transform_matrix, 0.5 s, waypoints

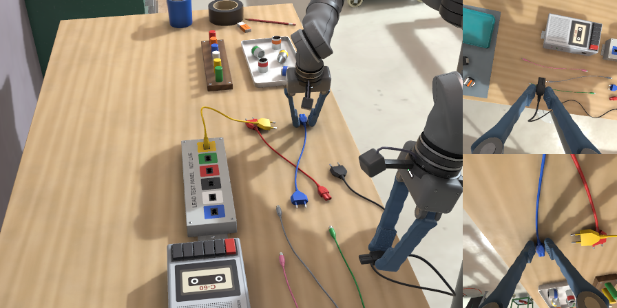R 331 -407 17, -4 -27 -96, 99 -16 0, 22. L 430 275 236, 29 -3 -96, -11 -99 0, 18. Camera 751 860 883, -15 -80 -59, -98 21 -4
right matrix: 0.153 0.987 -0.043 0.331 0.950 -0.159 -0.269 -0.407 -0.273 0.000 -0.962 0.017; gripper: 0.022
left matrix: 0.951 -0.106 0.290 0.430 -0.102 -0.994 -0.028 0.275 0.292 -0.003 -0.957 0.236; gripper: 0.018

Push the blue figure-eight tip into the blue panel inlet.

right matrix: 0.153 0.987 -0.043 0.331 0.950 -0.159 -0.269 -0.407 -0.272 0.001 -0.962 0.014; gripper: 0.009
left matrix: 0.951 -0.106 0.290 0.430 -0.103 -0.994 -0.028 0.275 0.291 -0.003 -0.957 0.236; gripper: 0.000
